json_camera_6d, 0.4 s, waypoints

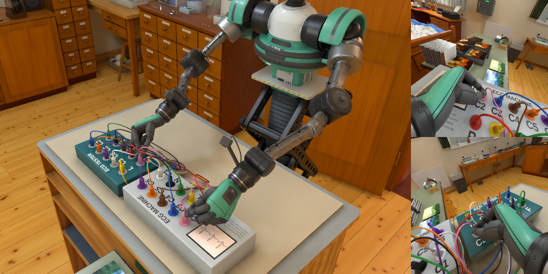R -208 49 1182, -7 97 -25, -100 -6 4, 0, tips 20 40 125, 18 51 126, 6 44 69, -10 41 61, -21 40 55. L -39 196 945, -74 46 49, 22 -51 83, 0, tips 19 -41 124, 18 -51 125, 7 -44 66, -10 -42 59, -22 -41 53. Camera 1613, 2 -83 -55
{"right": {"position": [-0.208, 0.049, 1.182], "rotation": [-0.022, -0.251, -0.968, -0.998, -0.059, 0.038], "gripper": 0.000, "thumb": [0.020, 0.040, 0.125], "index": [0.018, 0.051, 0.126], "middle": [0.006, 0.044, 0.069], "ring": [-0.010, 0.041, 0.061], "little": [-0.021, 0.040, 0.055]}, "left": {"position": [-0.039, 0.196, 0.945], "rotation": [-0.634, -0.722, -0.278, 0.222, -0.514, 0.828], "gripper": 0.000, "thumb": [0.019, -0.041, 0.124], "index": [0.018, -0.051, 0.125], "middle": [0.007, -0.044, 0.066], "ring": [-0.010, -0.042, 0.059], "little": [-0.022, -0.041, 0.053]}}

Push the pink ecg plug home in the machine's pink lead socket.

{"right": {"position": [-0.205, 0.060, 1.191], "rotation": [-0.029, -0.229, -0.973, -0.998, -0.049, 0.042], "gripper": 0.000, "thumb": [0.015, 0.051, 0.122], "index": [0.018, 0.043, 0.123], "middle": [0.006, 0.044, 0.069], "ring": [-0.010, 0.041, 0.061], "little": [-0.021, 0.040, 0.055]}, "left": {"position": [-0.037, 0.207, 0.955], "rotation": [-0.647, -0.710, -0.278, 0.225, -0.527, 0.820], "gripper": 0.000, "thumb": [0.017, -0.054, 0.119], "index": [0.019, -0.036, 0.119], "middle": [0.007, -0.045, 0.063], "ring": [-0.010, -0.043, 0.057], "little": [-0.022, -0.042, 0.052]}}
